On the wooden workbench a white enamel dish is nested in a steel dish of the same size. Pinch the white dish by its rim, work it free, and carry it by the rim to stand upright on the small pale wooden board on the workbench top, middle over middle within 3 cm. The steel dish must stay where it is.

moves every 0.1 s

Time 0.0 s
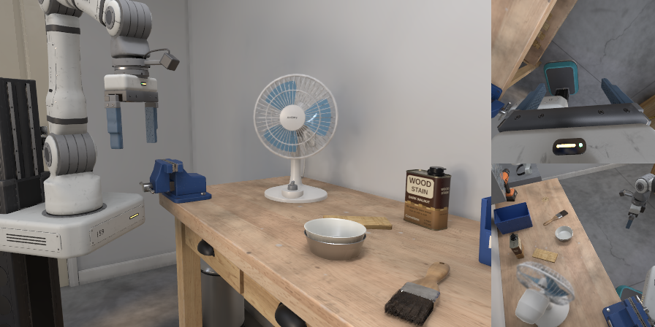C508 R446516429500600500473500404110e385428492

R500500500500500500486
R509502499501501500500
R522506497501503499473
R537511494502506498500
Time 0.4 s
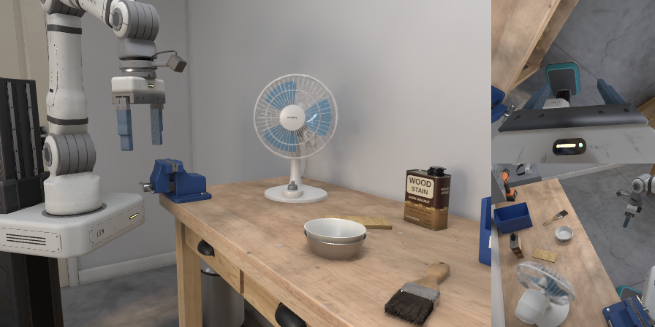C508 R452518428501600501470501405090e387428490

R547514493503508498475
R553515493505510497500
R556516493506512496479
R555515493506513495500
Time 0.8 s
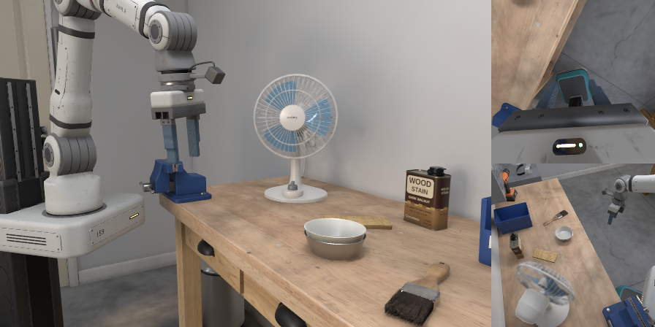C508 R473524425506600507456509411056e401432478

R555515493506514495481
R556515493506515495500
R556516492506515495482
R555516492506515495500
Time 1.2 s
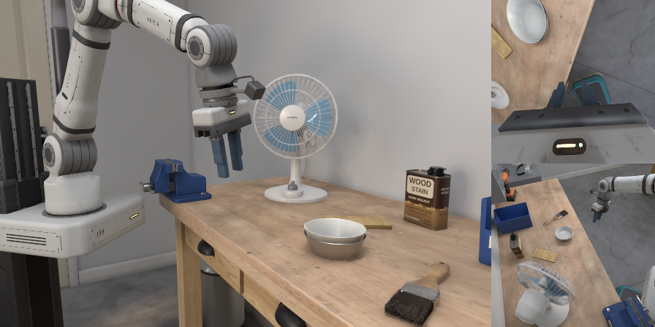C508 R496530422514598514440519423029e417439468

R555517493506514495500
R555519494506513496500
R554522494505512496500
R550525496504510496500
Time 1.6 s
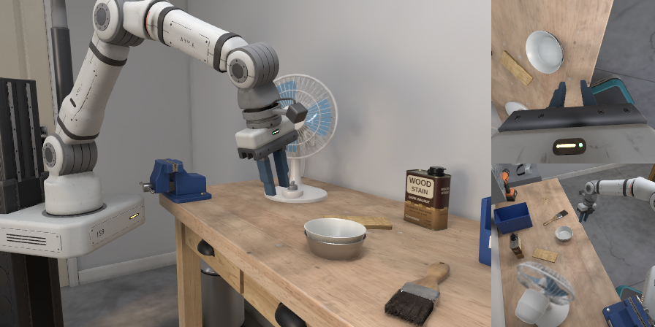C508 R518539420521596518428528436029e431451460

R546528498503508497500
R537528499502505498500
R525527501
R513518502500501499500
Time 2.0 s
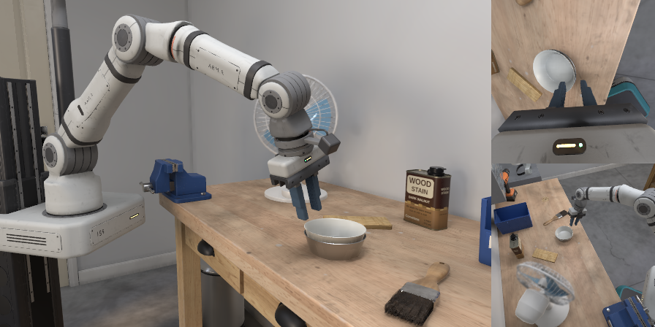C508 R531550420524595520425531441029e443462456

R504508502
R501501500
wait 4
R499499500
hold
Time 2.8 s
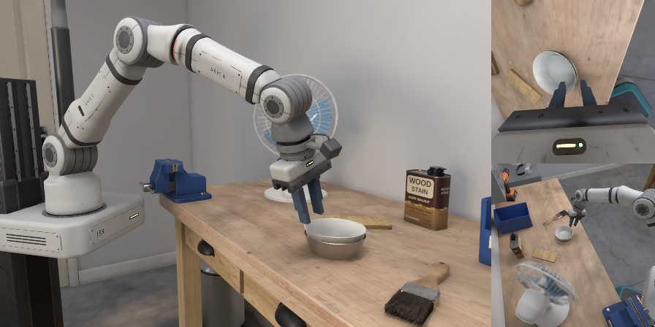C508 R532551420525595519425531442029e444463456

hold
hold
R501508500
R503516500
R504521501
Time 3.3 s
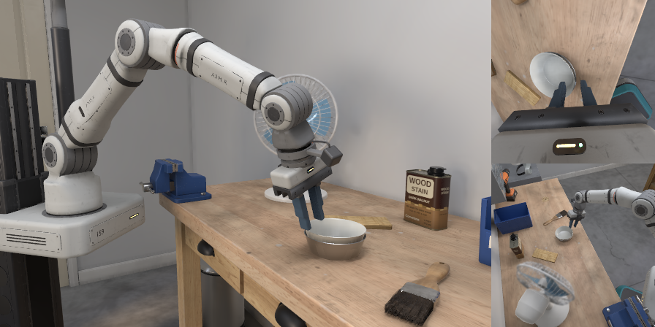C508 R532555420525595520425531442029e445464455

R504520502500500499500
R503517502
R502512502
R502506501
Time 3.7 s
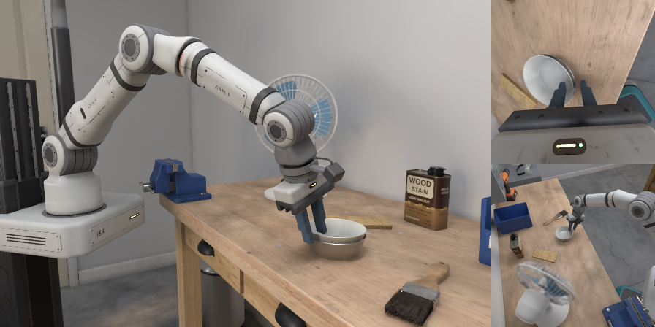C508 R534561421525595520425532442029e447467454

R500502501
hold
R500500500500500500472
hold
hold
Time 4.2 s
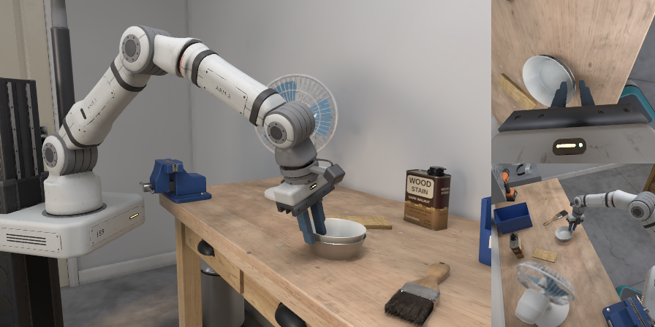C508 R534562421525595519425532442019e447468454

hold
hold
hold
R499499500
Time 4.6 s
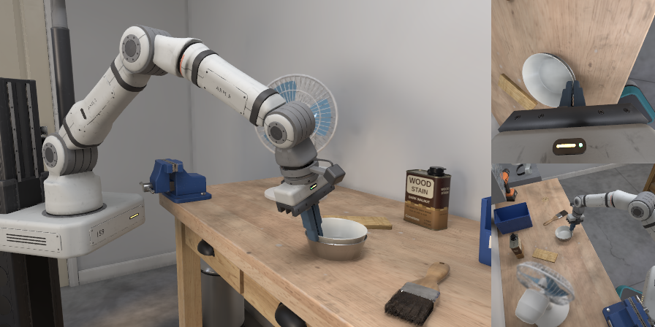C508 R534562421525595520425532442002e447468454

R499495500
R500490500
R500482500
R500477501
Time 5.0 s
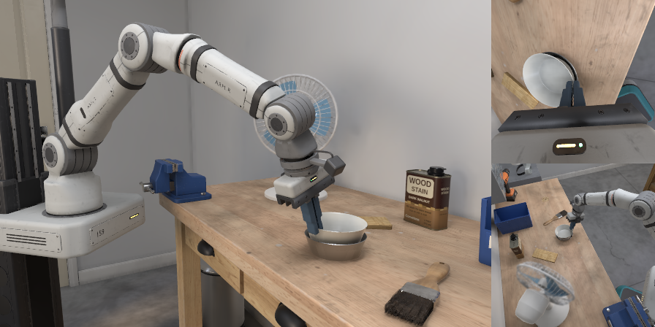C508 R534557421525595519425532442002e446466455

R500476500
R500480500
R500489500
hold
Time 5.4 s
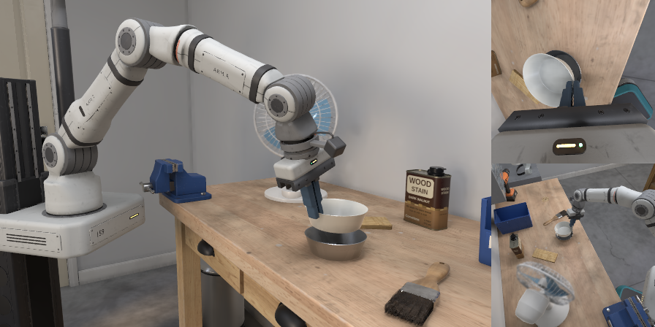C508 R534550421525595519425532442002e445464456

hold
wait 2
R505495510
R512491522
R519491536
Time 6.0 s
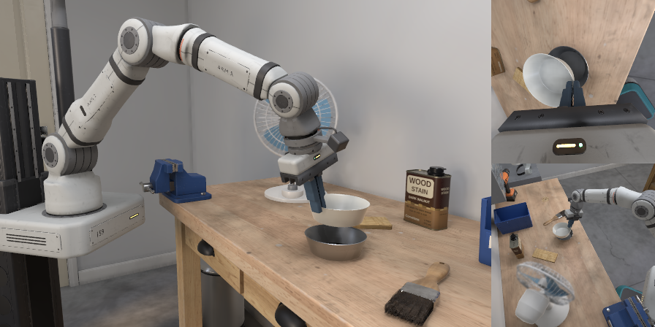C508 R537548427525595519425532442002e445463458

R523494543
R526497547
R527499549
R526501550
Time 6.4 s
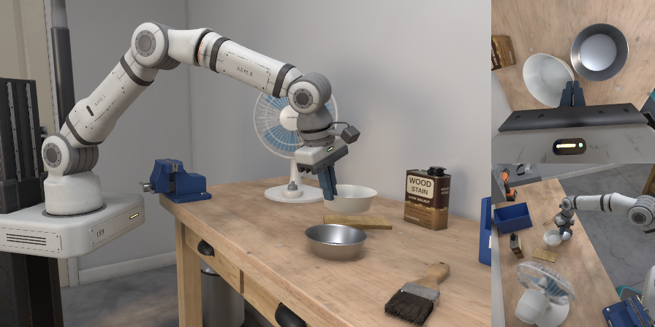C508 R547548446525595519425532442002e450463467

R526504549
R524513544499500499500
R520522537
R512528524
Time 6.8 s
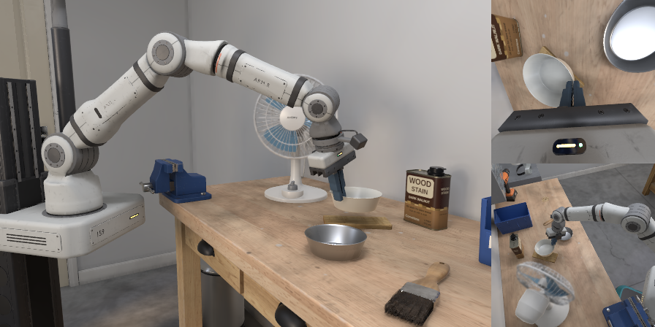C508 R557554463526595518425531441002e456467475

R506527511
R502521503
R500513501
hold
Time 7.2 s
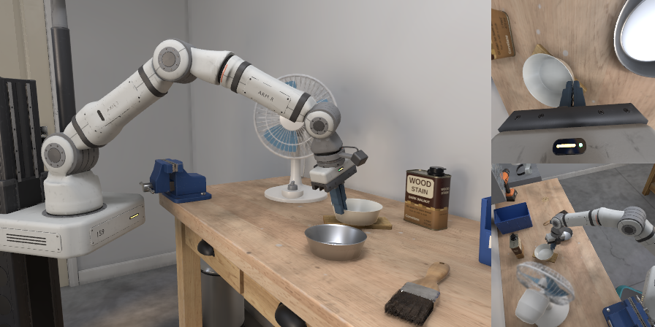C508 R558562465526595518426532441002e459471476

R499501500
hold
hold
R500501499500500501518
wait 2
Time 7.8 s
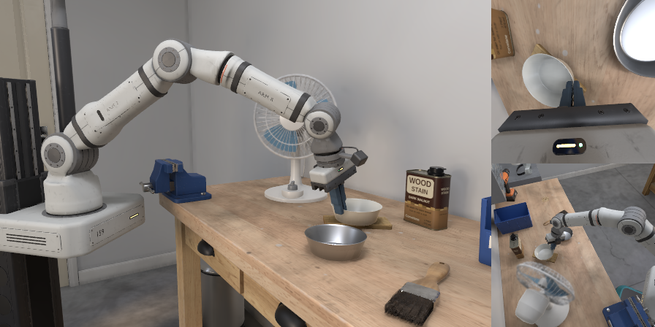C508 R557562465525595519425532441005e459471476

hold
hold
hold
R498493499500500500530
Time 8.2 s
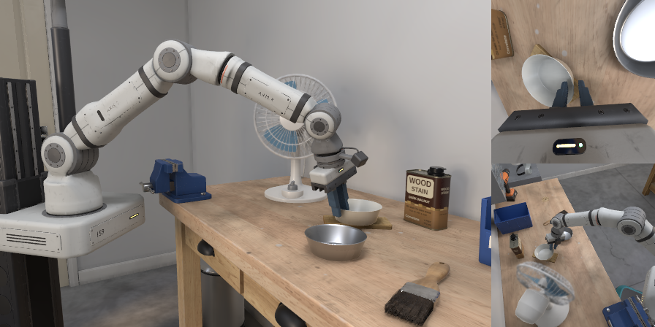C508 R557562464525595519425531441020e459471476

R495480497
R491466494
R488457491
R487455491
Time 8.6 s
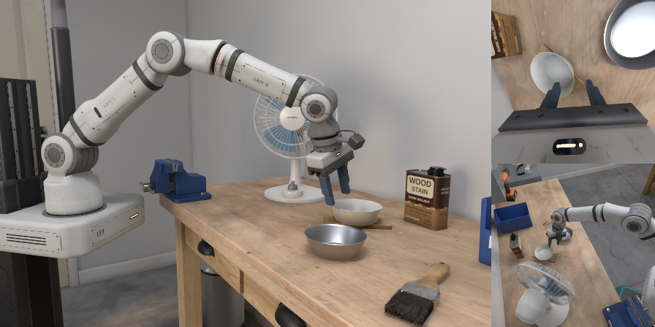C508 R554550462525595519425531441050e455465475

R488459492
R492471495
R496487497
hold
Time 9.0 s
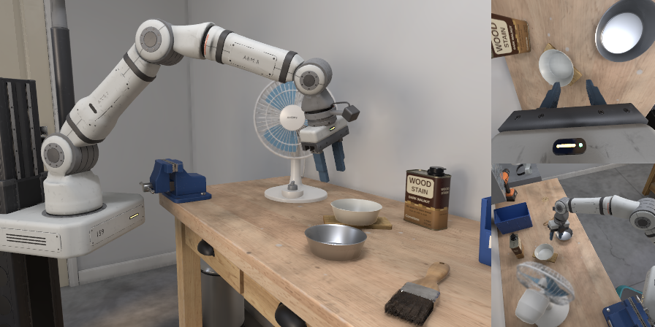C508 R551538460525595519425531441050e450460475

R500500500
hold
hold
hold
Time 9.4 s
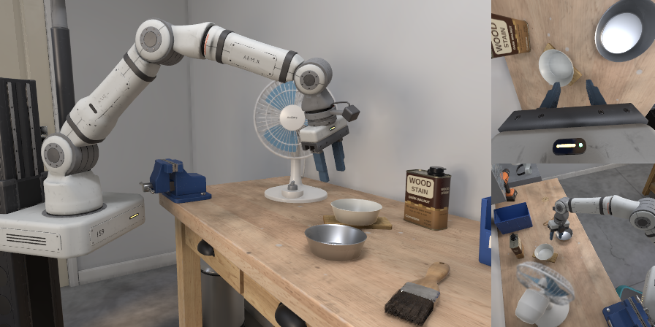C508 R551538460525595519425531441050e450460475

hold
hold
R500500500
hold
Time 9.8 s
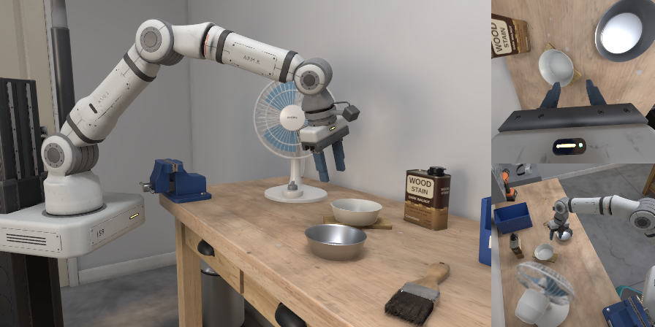C508 R551538460525595519425531441050e450460475

hold
hold
hold
hold
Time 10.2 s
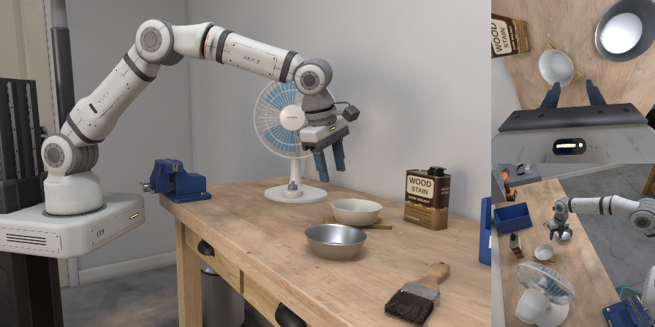C508 R551538460525595519425531441050e450460475

done
